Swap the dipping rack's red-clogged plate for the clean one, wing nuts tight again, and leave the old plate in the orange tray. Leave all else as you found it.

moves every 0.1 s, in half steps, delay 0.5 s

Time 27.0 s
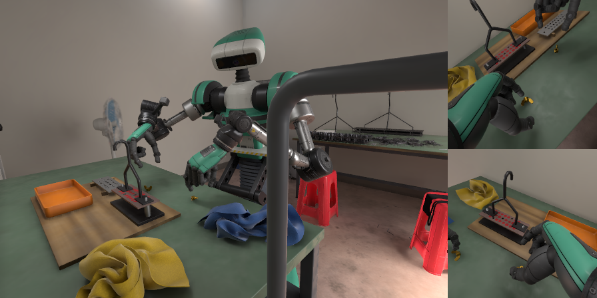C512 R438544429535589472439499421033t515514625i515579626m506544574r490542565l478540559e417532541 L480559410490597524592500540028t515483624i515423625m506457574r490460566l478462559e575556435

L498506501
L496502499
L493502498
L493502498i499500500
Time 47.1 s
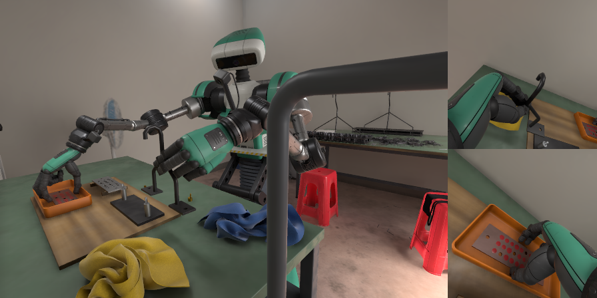C512 R376562413499600499428499431055t515514624i524584625m506584624r490540565l479539559e422520511 L469527355419552529534500594000t514459624i523452625m506452625r490457556l478458551e564544422

Rm500508501
Rt500489500
Rt500489499
Rt500489499
Rt500488499
R501486502
R501454502t500487499
R515434514t500483498i500504500m500513499
R540440540t500487498m500504499
R559460563t500502500m500497499e467512577
R572482576t500508501m500494500e469516587
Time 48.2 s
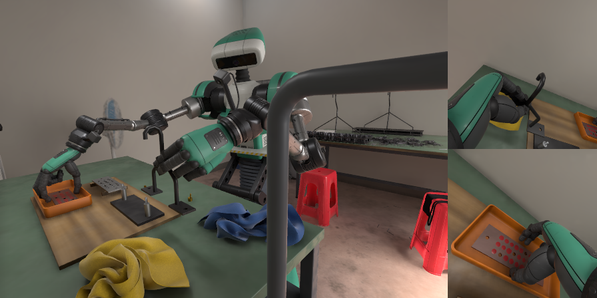C512 R376562413499600499428498431057t515512625i523584625m506584626r490540566l478539559e422520511 L468527355419552529534500594000t514459624i523452625m506452625r490457556l478458551e564544422

R574502577t500509501
R571514574
R558526559
R537544537
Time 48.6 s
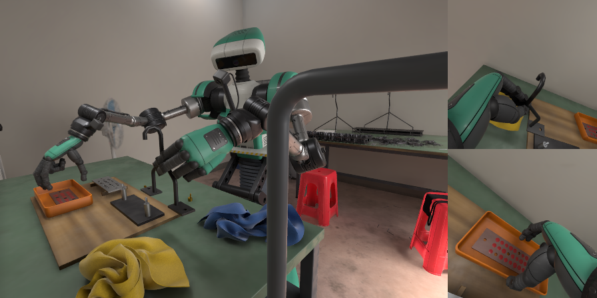C512 R379552416498600499428498431080t515496623i523587625m506595625r490540566l478539559e419519515 L468527355419551529534500594000t514459624i523452625m506452625r490457556l478458551e564544422

R515544516
R504526505
R501506502500498500500 L500498500
hold
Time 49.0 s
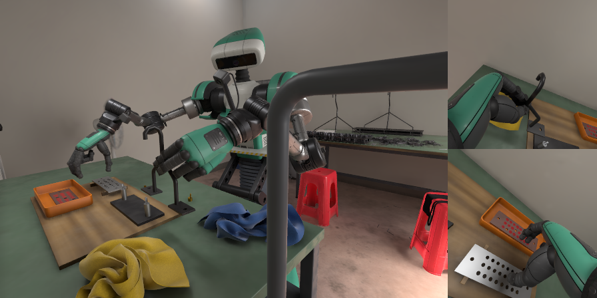C512 R394551431498600498428497431070t515504624i524588625m506589625r490540566l478539559e414523533 L468527356419552529534500594000t514459624i523452625m506452625r490457556l478458551e564544422

hold
R500510500t500503500i500499500m500499500
R499522498t500508500i500497500m500497500r500500499l500500499
R500526500t500503500i500499500m500499500r500500501l501500500
